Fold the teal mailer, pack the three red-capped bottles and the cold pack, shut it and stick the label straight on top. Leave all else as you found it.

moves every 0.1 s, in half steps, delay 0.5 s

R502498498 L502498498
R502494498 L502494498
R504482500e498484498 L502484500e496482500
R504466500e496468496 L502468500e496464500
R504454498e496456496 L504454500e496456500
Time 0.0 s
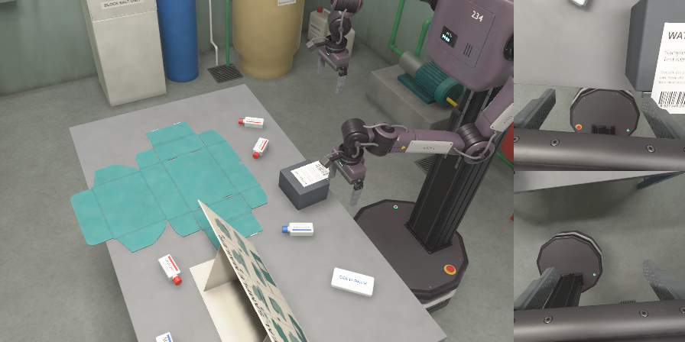C545 R567732587500600500457500591110e580617645 L571763493500600500458500591110e660722504

R504446498e502454498 L504446498e496456500
R502448500e502456500 L504448498e494458499
R502458500e498460498 L502458500e494458499
R502460500e496460496 L502460500e496458500
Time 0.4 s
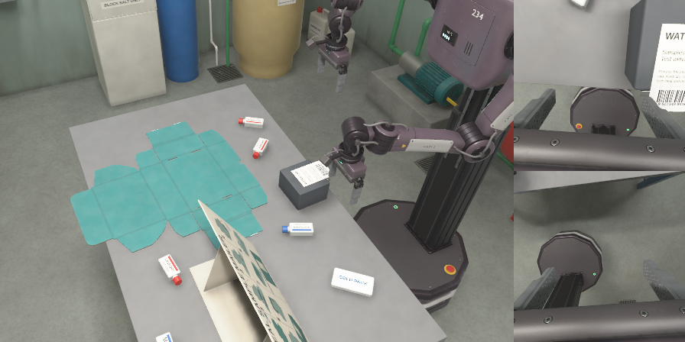C545 R567728587500600500457500590110e581613645 L571759493500600500458500591110e660718504

R502460498e496460496 L502460498e496458500
R502458498e496460496 L502460498e496458500
R504458498e496460496 L504460498e496458500
R504464498e495462493 L504464498e498458498
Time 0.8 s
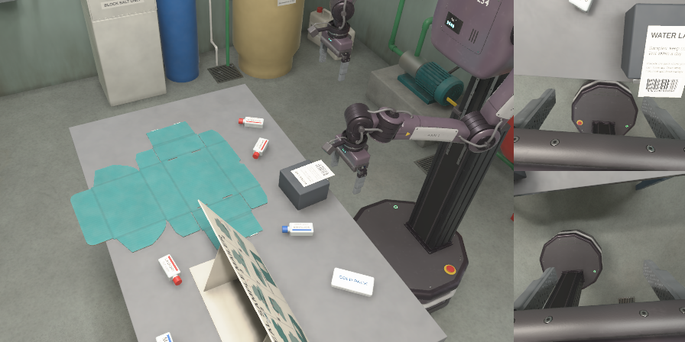C545 R568717587500600500457500590110e581604646 L571748493500600500458500591110e660709504

R504480500e491472491 L504478500e498466498
hold
R502498498
hold
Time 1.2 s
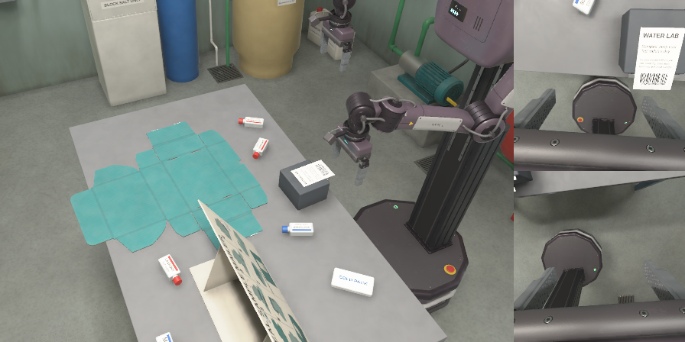C545 R567708587500600500457500590110e581595646 L571739493500600500458500591110e660700504

hold
hold
L502498498 E506505
E526521
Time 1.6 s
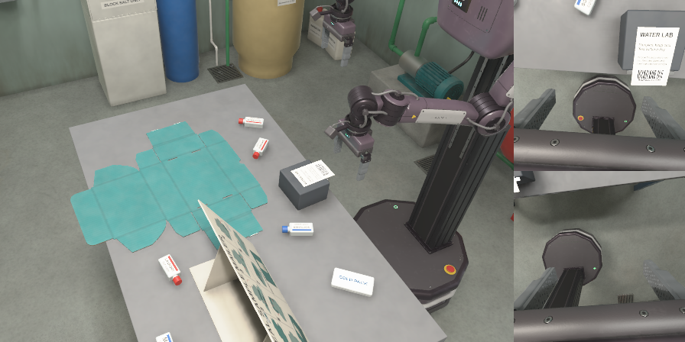C545 R567706587500600500457500591110e580591645 L571737493500600500458500591110e660696504

E550540
E562550
E553543
hold
hold
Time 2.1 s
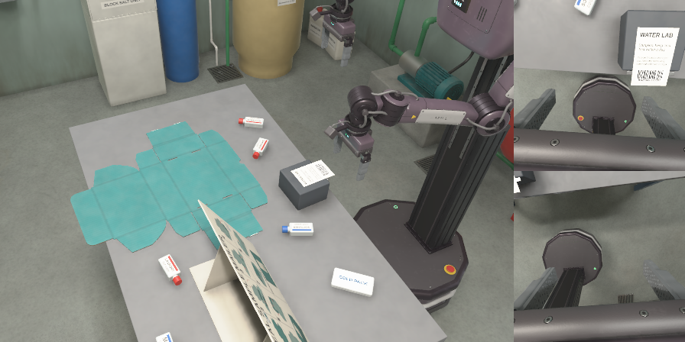C545 R568706587500600500457500590110e580591645 L571737493500600500458500591110e660696504

hold
hold
hold
hold
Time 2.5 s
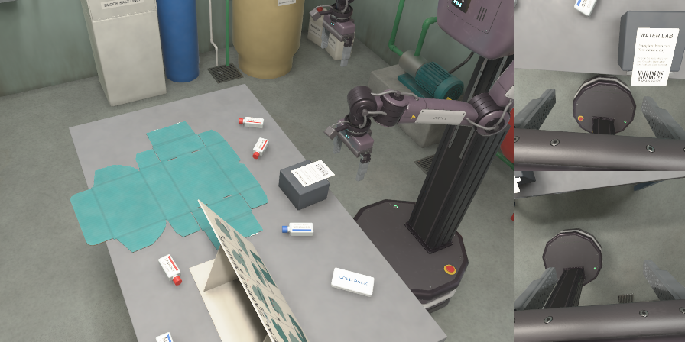C545 R567706587500600500457500590110e580591645 L571737493500600500458500591110e660696504

hold
R521452461471482492494
R538404423441462484489
R547382418431454484500
R548376425429452488483
R544370436426450495500
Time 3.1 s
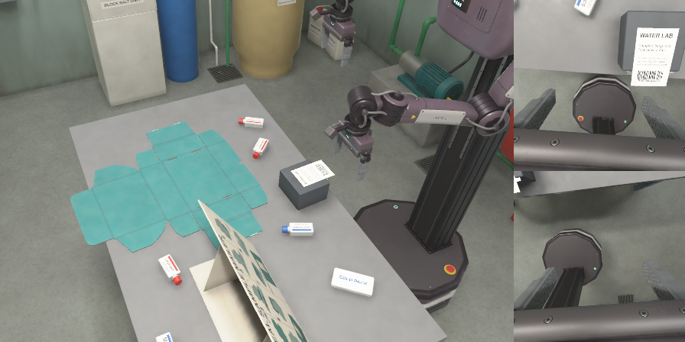C545 R567706587500600500457500590110e580591645 L571737493500600500458500591110e660696504

R539364447423450503485
R531368463424456510500e533662520
R519380480428464518495
R477432497439488531500
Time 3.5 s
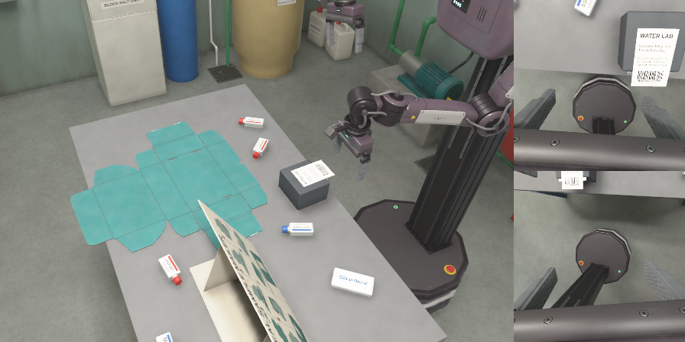C545 R575686573515591462437539568109e596605668 L571736493500600500458500591110e660696504

R426492506450518542497
R398546516469540539500
R389576521486552533497e580578483
R389590521495558528500e579560483
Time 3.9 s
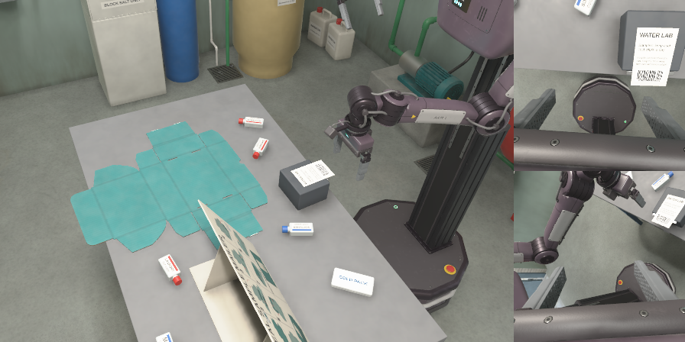C545 R582657563532560427420558513082e604639674 L571737493500600500458500591110e660696504

R393596523498558525497
R408606525504558521500
R428616527512556514497
R468628526522550500500
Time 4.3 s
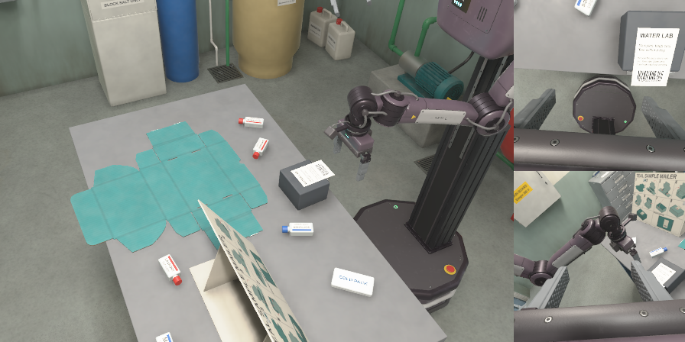C545 R565658565504539408407536511076e619663670 L571737493500600500458500591110e660696504

R509636521529542488497
R548632515533534477500
R575624512537524468500
R587618510537520463500e513498501
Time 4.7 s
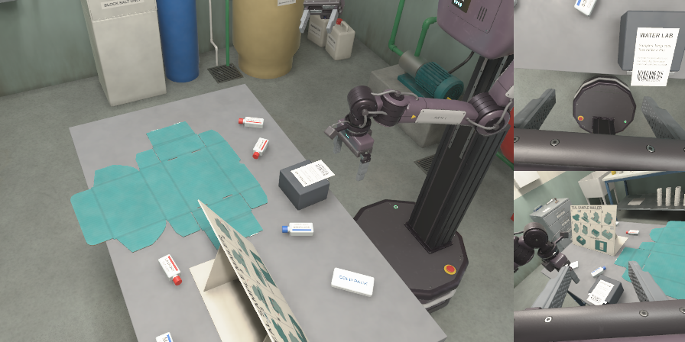C545 R542680569460536416415520549070e635675664 L571737493500600500458500591110e660696504

R589616509538518461495e502504496
R591614510538516461500
R593612510536516461500
R595612511536516461500
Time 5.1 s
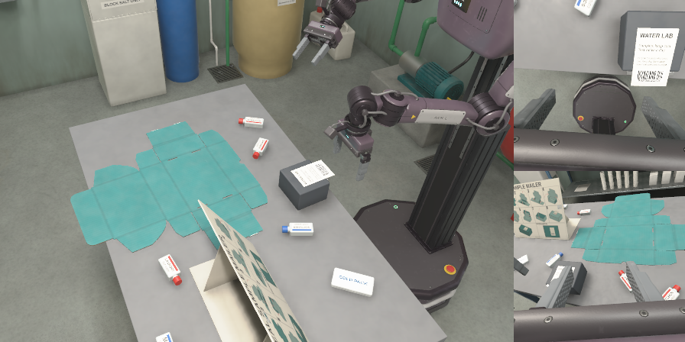C545 R546708574444557440435514574067e647678660 L571737493500600500458500591110e660696504

R593606510535514463500
R562568506525510476500
R526524500510504491497
R506504500501500498497
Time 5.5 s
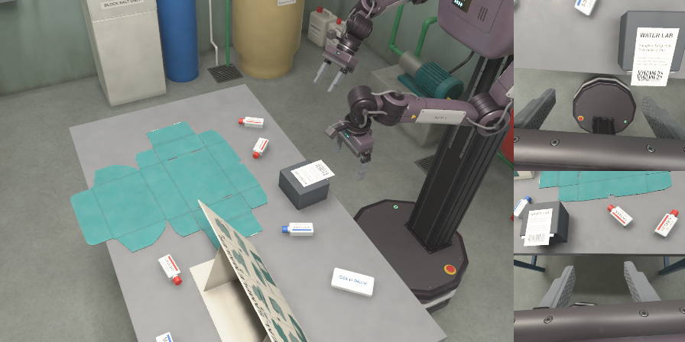C545 R565734576459585467449508585062e648680657 L571737493500600500458500591110e660696504

R502498501500500500497
hold
hold
hold
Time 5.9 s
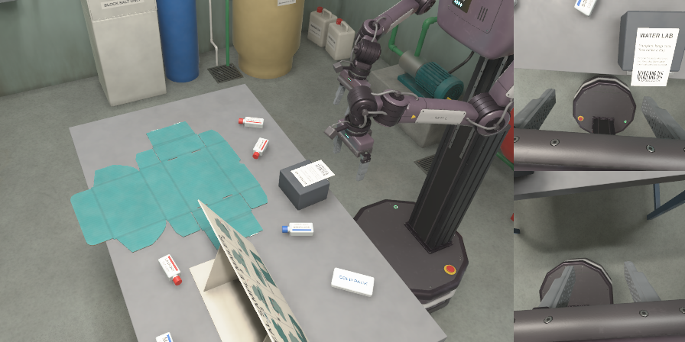C545 R580753578476597489458500591062e647685652 L571737493500600500458500591110e660696504

hold
hold
hold
hold
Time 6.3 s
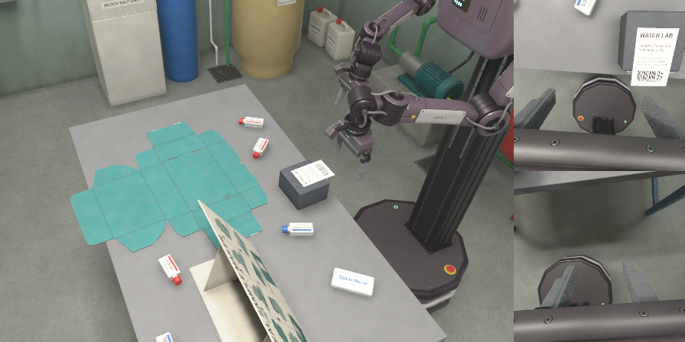C545 R581753578477597490458500591059e648685651 L571737493500600500458500591110e660696504

R504498500
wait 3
B502499500
B507496500
B513492499
B519489498
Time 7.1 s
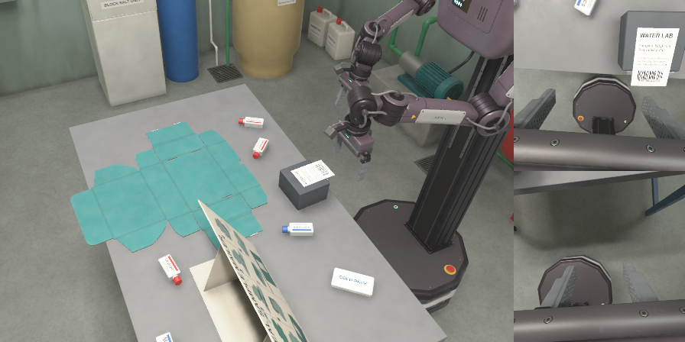C545 R581753578477597489458500591059e648685651 L571737493500600500458500591110e660696504

B525486498
B531483498
B535480498
B539478498
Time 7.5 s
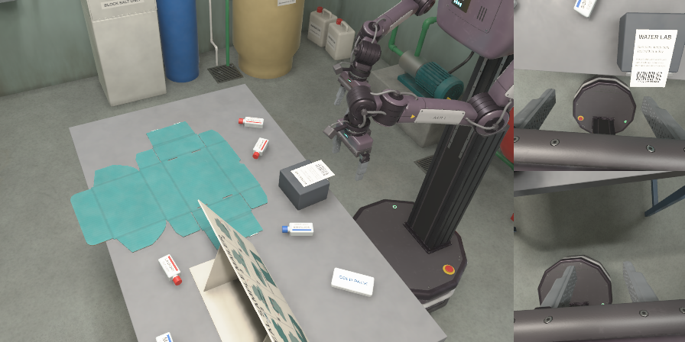C545 R578752578476597490458499591059e644685652 L569736493500600500458500591110e657696504

B543476497
B546474497
B549472497
B552471497
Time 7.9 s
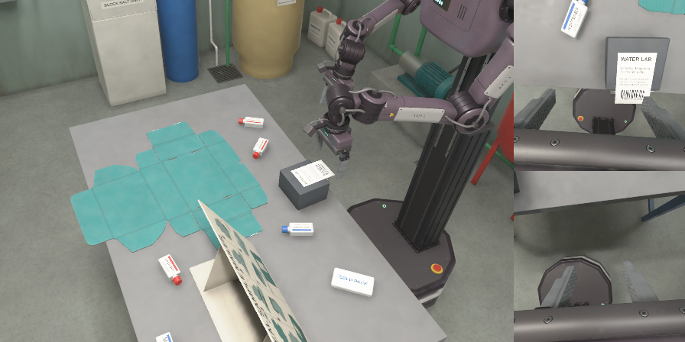C545 R563753580477597490459500591059e630685653 L553737495500600500459500591110e641696506

B554469496
B555469496
B556468496
B556469497
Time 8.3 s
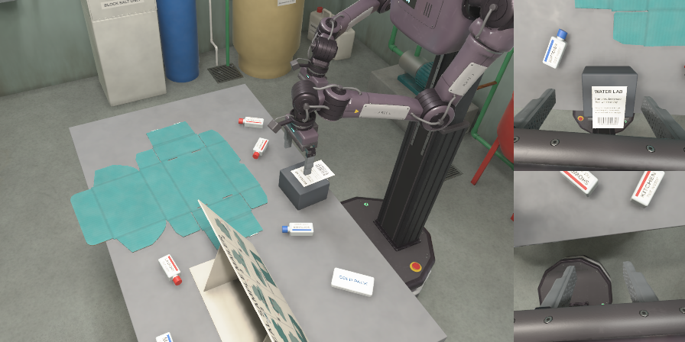C545 R540753583476597490459500591059e608685655 L529737498500600500459500591110e618696508

B555469497
B553470496
B551471496
B549472497
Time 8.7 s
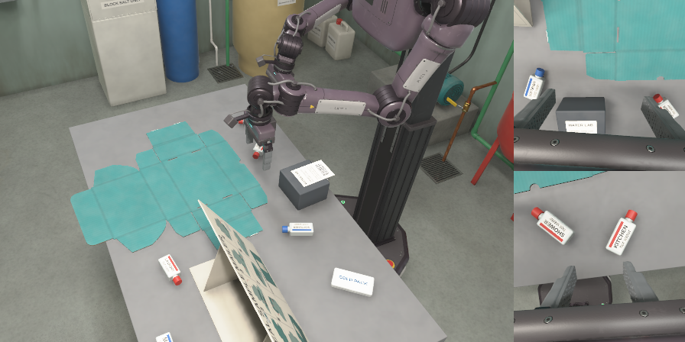C545 R512753587476597490460500592059e581685658 L500737503500600500461500592110e589696511

B546474497
B542476497
B538478497
B534481498
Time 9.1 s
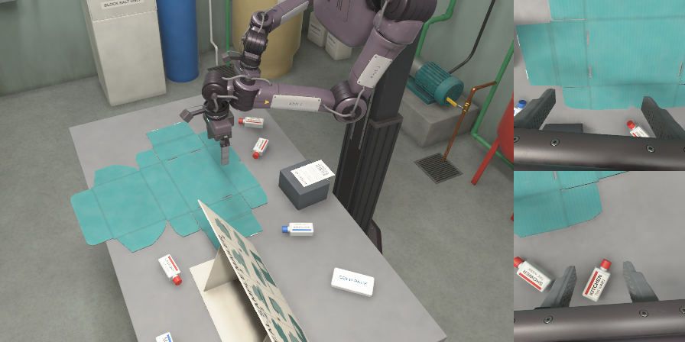C545 R485753591476597490461500592059e555684662 L472737507500600500462500592110e562696514

B529484498
B523487499
B518490499
B512493499
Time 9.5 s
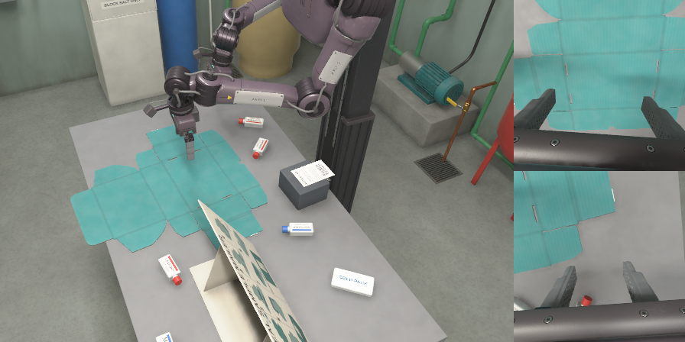C545 R463753595476597491462500593059e534684665 L450737510500600500462500593110e539696517

B506496499
hold
hold
hold
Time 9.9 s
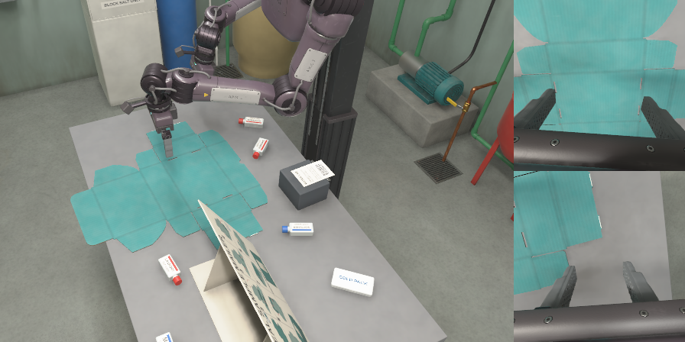C545 R451753597476597491463500593059e522684667 L437737512500600500463500593110e527696519

hold
hold
hold
hold
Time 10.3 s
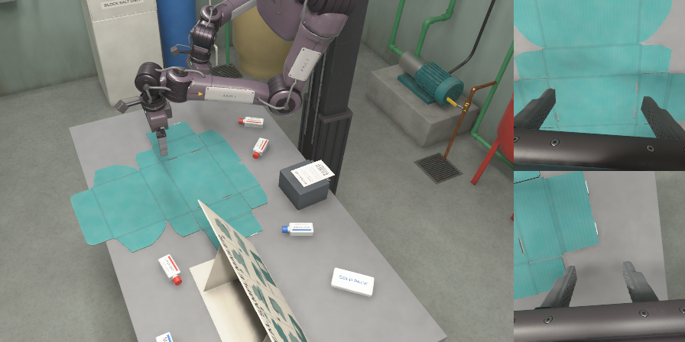C545 R450752597476597491463500593059e520684667 L436737513500600500463500593110e525696519

hold
hold
R518504474500496500489 L551516493498498506480
R531510449500494500478 L598534486497494509460
